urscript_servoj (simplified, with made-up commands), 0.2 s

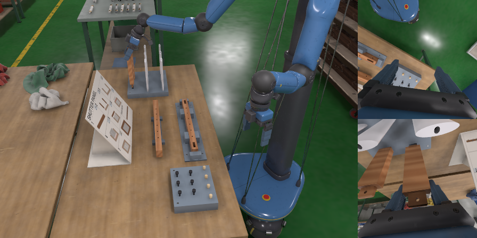R joints 37 30 66 9 -67 -18, 611 -578 238, 47 -18 -87, 36 93 0, 60. L joints 19 6 109 0 -115 -19, 435 340 247, 0 0 -100, 0 100 0, 94. Torso joints 845. Base. Camera 1089 1025 982, -36 -73 -59, -89 46 -2
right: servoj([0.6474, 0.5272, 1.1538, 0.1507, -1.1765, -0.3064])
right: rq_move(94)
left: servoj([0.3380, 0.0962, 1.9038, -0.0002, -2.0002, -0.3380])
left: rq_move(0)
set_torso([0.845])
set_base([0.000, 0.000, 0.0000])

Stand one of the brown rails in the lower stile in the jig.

right: servoj([0.6203, 0.4937, 1.3033, 0.1314, -1.2876, -0.2625])
right: rq_move(136)
left: servoj([0.3396, 0.0962, 1.9033, 0.0005, -1.9997, -0.3393])
set_base([0.000, 0.000, 0.0001])
